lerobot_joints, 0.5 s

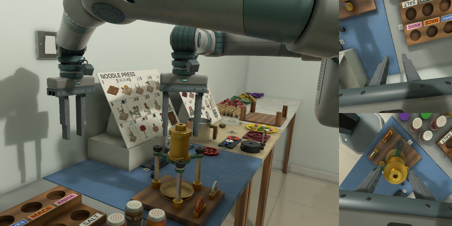R joints 88 4 -91 106 88 -90 160, 469 96 219, 0 0 -100, 86 52 -1, 76. L joints 100 25 -118 66 -71 72 -151, 754 228 193, 0 0 -100, 12 99 0, 38. Torso joints 784. Base. Camera 151 808 449, 44 -87 -22, -89 -46 5
{"right_j1.pos": 88.2, "right_j2.pos": 4.4, "right_j3.pos": -90.9, "right_j4.pos": 106.1, "right_j5.pos": 87.9, "right_j6.pos": -89.7, "right_j7.pos": 160.5, "right_grip.pos": 60, "left_j1.pos": 99.6, "left_j2.pos": 24.8, "left_j3.pos": -118.4, "left_j4.pos": 65.9, "left_j5.pos": -71.3, "left_j6.pos": 71.7, "left_j7.pos": -151.0, "left_grip.pos": 30, "t1.pos": 784.0, "forward.pos": 0.0, "left.pos": 0.0, "turn_left.pos": 0.0}

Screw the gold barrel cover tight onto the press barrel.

{"right_j1.pos": 88.3, "right_j2.pos": 4.5, "right_j3.pos": -91.0, "right_j4.pos": 106.1, "right_j5.pos": 87.9, "right_j6.pos": -89.4, "right_j7.pos": 127.1, "right_grip.pos": 60, "left_j1.pos": 99.6, "left_j2.pos": 24.8, "left_j3.pos": -118.4, "left_j4.pos": 66.0, "left_j5.pos": -71.3, "left_j6.pos": 71.7, "left_j7.pos": -151.0, "left_grip.pos": 30, "t1.pos": 784.2, "forward.pos": -0.1, "left.pos": 0.1, "turn_left.pos": 0.0}
